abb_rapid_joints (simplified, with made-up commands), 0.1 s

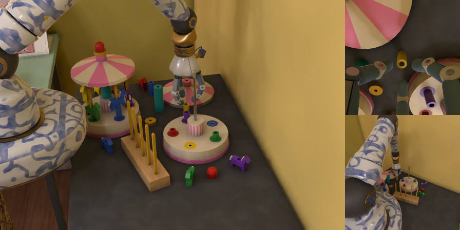R joints -19 53 11 88 -14 41 114, 527 232 68, -1 -1 -100, 22 -98 0, 33, tips 0 -25 147, 21 12 147, -21 12 147. Torso joints 569. Base. Camera 313 -905 759, 12 83 -55, 98 -18 -4
MoveAbsJ [-18.8,53.1,11.3,88.0,-14.1,40.7,113.9], v10, fine, tool0;
g_MoveTo 33.2;
Set_thumb [0.0,-24.8,146.6];
Set_index [21.2,12.4,146.6];
Set_middle [-21.0,12.4,146.5];
Set_torso [569.5];
Set_base [0.0,0.0,0.0];

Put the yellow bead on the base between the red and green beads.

MoveAbsJ [-18.9,53.4,11.3,87.8,-14.0,40.4,114.1], v40, fine, tool0;
g_MoveTo 33.6;
Set_thumb [0.0,-24.9,146.6];
Set_index [21.8,12.3,146.5];
Set_middle [-20.5,11.8,146.4];
